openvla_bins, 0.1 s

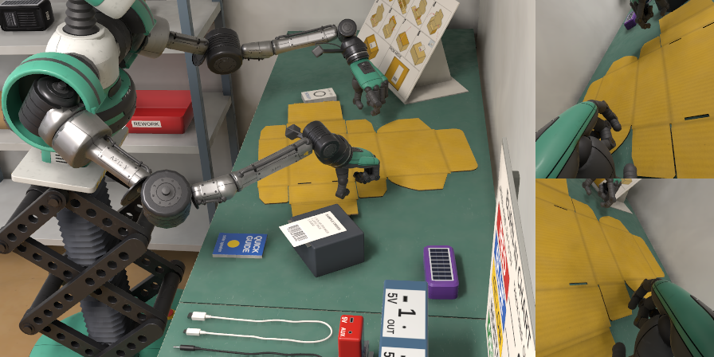R 197 23 1729, 15 81 57, 70 -50 52, 31, tips 16 15 107, 16 79 108, 6 44 74, -10 40 66, -22 39 60. L 260 -170 2034, 11 89 44, -43 -36 83, 30, tips 16 -16 107, 16 -78 107, 6 -43 74, -10 -40 66, -22 -39 60. Base. Camera 982, -8 -85 -53

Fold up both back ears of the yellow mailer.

136 126 130 127 123 125 82 128 128 128 128 128 128 128 128 128 128 128 128 128 128 128 126 126 132 128 123 125 80 128 128 128 128 128 128 128 128 128 128 128 128 128 128 128 128 128 128
